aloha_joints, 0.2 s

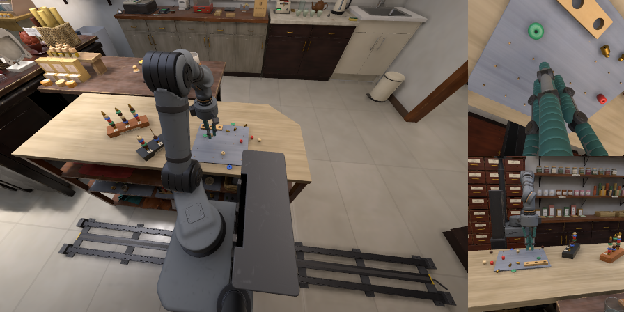R joints 60 32 17 111 -16 60 -99, 124 -463 69, 0 -1 -100, -17 -98 1, 20. Torso joints 677. Camera -53 96 661, 6 -59 -81, -100 -10 0
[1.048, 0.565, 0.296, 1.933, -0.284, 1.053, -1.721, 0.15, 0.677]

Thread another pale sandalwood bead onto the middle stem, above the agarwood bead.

[0.975, 0.520, 0.262, 1.884, -0.318, 1.157, -1.636, 0.08, 0.677]
